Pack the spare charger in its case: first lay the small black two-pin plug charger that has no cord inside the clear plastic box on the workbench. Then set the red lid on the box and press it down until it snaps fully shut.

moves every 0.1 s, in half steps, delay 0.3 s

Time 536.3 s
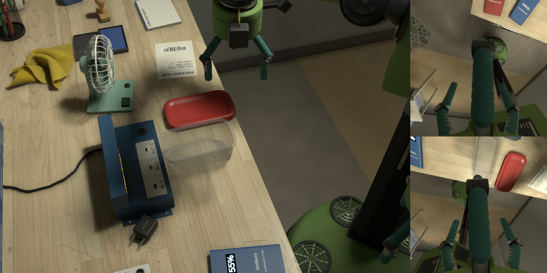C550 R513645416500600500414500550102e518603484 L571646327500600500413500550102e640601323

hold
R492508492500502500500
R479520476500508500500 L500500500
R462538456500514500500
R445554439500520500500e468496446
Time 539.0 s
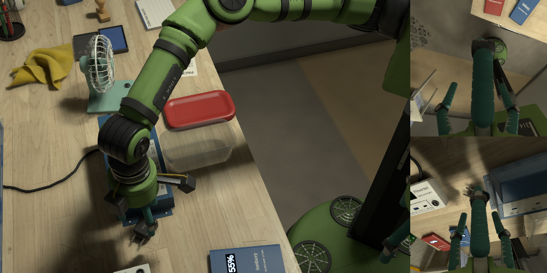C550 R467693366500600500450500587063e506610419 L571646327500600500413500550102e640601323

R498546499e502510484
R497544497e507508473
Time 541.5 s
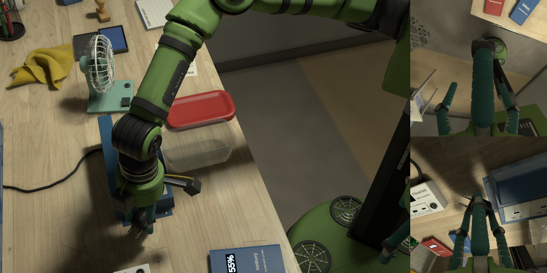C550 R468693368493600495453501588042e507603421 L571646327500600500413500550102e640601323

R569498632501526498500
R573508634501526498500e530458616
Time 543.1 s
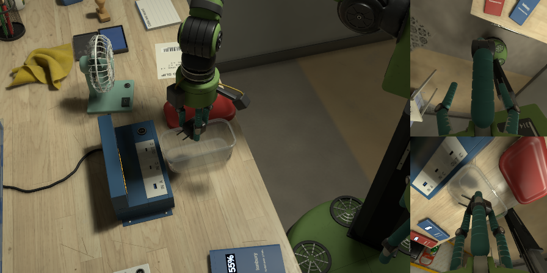C550 R492683415492600498484501599042e520581464 L571646327500600500413500550102e640601323

R502580505e466532467
R501576503
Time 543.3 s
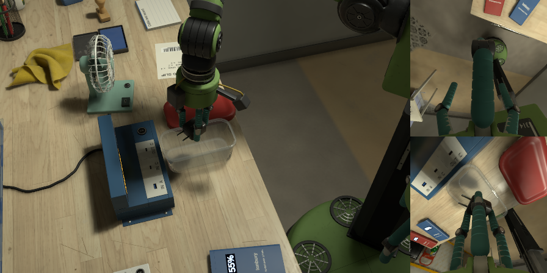C550 R492684415492600498484501599042e520581464 L571646328500600500413500550102e640601323

R500560500
R503546499
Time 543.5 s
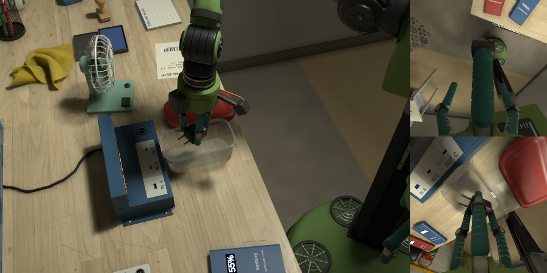C550 R493690416492600498483501599042e518583462 L571646327500600500413500550102e640601323

R502530501
R502516501
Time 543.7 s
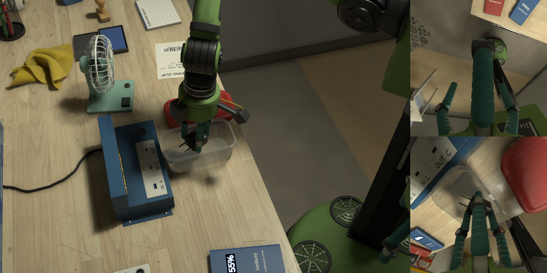C550 R493696416492600498484501599042e515586459 L571646327500600500413500550102e640601323

R500506500499500502510
R501502498500500500507
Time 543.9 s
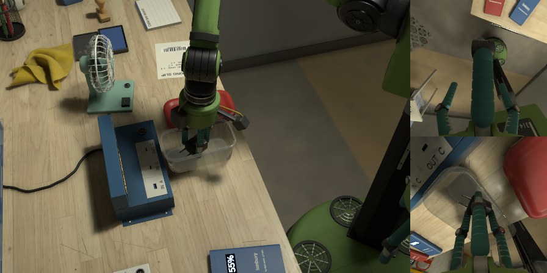C550 R493700416492600498484501599042e513588458 L571646327500600500413500550102e640601323

hold
R500500500
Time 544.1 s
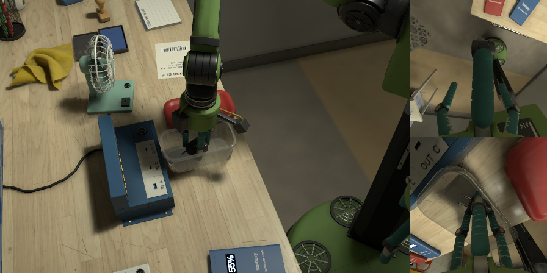C550 R493702416492600498484501599042e512589457 L571646327500600500413500550102e640601323

hold
hold
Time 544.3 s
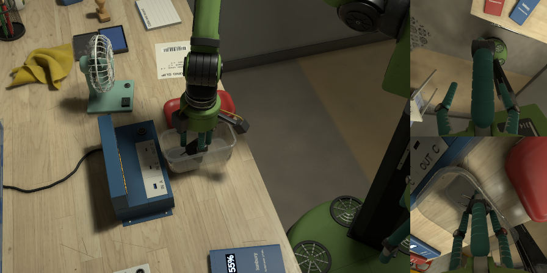C550 R493702416492600498484501599052e512589457 L571646327500600500413500550102e640601323

hold
hold
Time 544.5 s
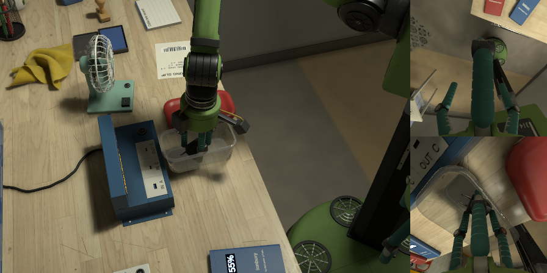C550 R493702416492600498484501599049e512590457 L571646327500600500413500550102e640601323

R500496500 L500496500
R500486500e501484498 L500486500e500486500
R500472500e501470498 L500470500e500470500
R500454500e501454498 L500454500e500454500
